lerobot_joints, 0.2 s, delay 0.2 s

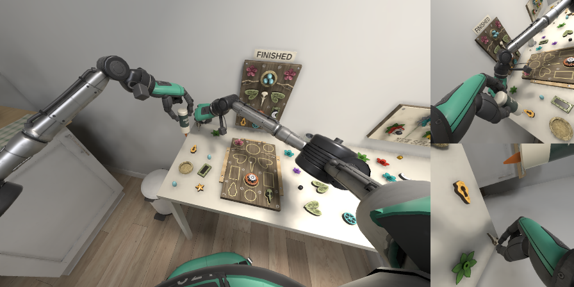R joints 61 25 -57 68 64 -44 -58, 678 -86 58, 55 -12 -83, 24 97 1, 0, tips 15 39 123, 16 54 124, 6 44 71, -10 40 63, -21 39 57. L joints 69 31 -54 91 81 -66 -17, 544 3 205, 8 -17 -98, -41 89 -19, 28, tips 15 -25 124, 24 -68 125, 6 -68 125, -10 -43 56, -22 -42 51. Torso joints 300. Base. Head -12 42. Camera 112 -17 497, 68 -15 -72, -21 -98 1
{"right_j1.pos": 60.6, "right_j2.pos": 25.4, "right_j3.pos": -56.7, "right_j4.pos": 68.0, "right_j5.pos": 63.8, "right_j6.pos": -44.4, "right_j7.pos": -58.4, "right_grip.pos": 0, "right_thumb_x.pos": 15.1, "right_thumb_y.pos": 39.2, "right_thumb_z.pos": 123.3, "right_index_x.pos": 16.4, "right_index_y.pos": 54.1, "right_index_z.pos": 124.3, "right_middle_x.pos": 6.3, "right_middle_y.pos": 43.7, "right_middle_z.pos": 71.1, "right_ring_x.pos": -9.6, "right_ring_y.pos": 40.3, "right_ring_z.pos": 63.5, "right_little_x.pos": -21.5, "right_little_y.pos": 39.1, "right_little_z.pos": 57.3, "left_j1.pos": 69.0, "left_j2.pos": 30.7, "left_j3.pos": -53.5, "left_j4.pos": 90.9, "left_j5.pos": 80.7, "left_j6.pos": -65.9, "left_j7.pos": -17.0, "left_grip.pos": 29, "left_thumb_x.pos": 15.3, "left_thumb_y.pos": -25.2, "left_thumb_z.pos": 124.2, "left_index_x.pos": 24.2, "left_index_y.pos": -68.0, "left_index_z.pos": 125.2, "left_middle_x.pos": 6.3, "left_middle_y.pos": -68.3, "left_middle_z.pos": 125.1, "left_ring_x.pos": -9.9, "left_ring_y.pos": -42.9, "left_ring_z.pos": 55.5, "left_little_x.pos": -21.7, "left_little_y.pos": -41.7, "left_little_z.pos": 51.0, "t1.pos": 300.3, "forward.pos": 0.0, "left.pos": 0.0, "turn_left.pos": 0.0, "pan.pos": -12.0, "tilt.pos": 42.1}

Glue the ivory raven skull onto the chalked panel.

{"right_j1.pos": 64.9, "right_j2.pos": 19.7, "right_j3.pos": -56.7, "right_j4.pos": 60.3, "right_j5.pos": 61.0, "right_j6.pos": -45.0, "right_j7.pos": -55.4, "right_grip.pos": 16, "right_thumb_x.pos": 15.0, "right_thumb_y.pos": 23.7, "right_thumb_z.pos": 124.0, "right_index_x.pos": 15.2, "right_index_y.pos": 69.9, "right_index_z.pos": 125.1, "right_middle_x.pos": 6.7, "right_middle_y.pos": 43.6, "right_middle_z.pos": 74.2, "right_ring_x.pos": -10.1, "right_ring_y.pos": 40.2, "right_ring_z.pos": 66.4, "right_little_x.pos": -21.5, "right_little_y.pos": 39.1, "right_little_z.pos": 59.3, "left_j1.pos": 69.0, "left_j2.pos": 30.7, "left_j3.pos": -53.4, "left_j4.pos": 90.8, "left_j5.pos": 80.8, "left_j6.pos": -65.9, "left_j7.pos": -17.1, "left_grip.pos": 13, "left_thumb_x.pos": 15.4, "left_thumb_y.pos": -34.1, "left_thumb_z.pos": 122.2, "left_index_x.pos": 23.1, "left_index_y.pos": -64.8, "left_index_z.pos": 124.8, "left_middle_x.pos": 6.3, "left_middle_y.pos": -64.0, "left_middle_z.pos": 123.7, "left_ring_x.pos": -10.0, "left_ring_y.pos": -43.2, "left_ring_z.pos": 55.1, "left_little_x.pos": -21.1, "left_little_y.pos": -40.8, "left_little_z.pos": 51.8, "t1.pos": 300.4, "forward.pos": -0.1, "left.pos": -0.1, "turn_left.pos": 0.0, "pan.pos": -12.0, "tilt.pos": 42.0}
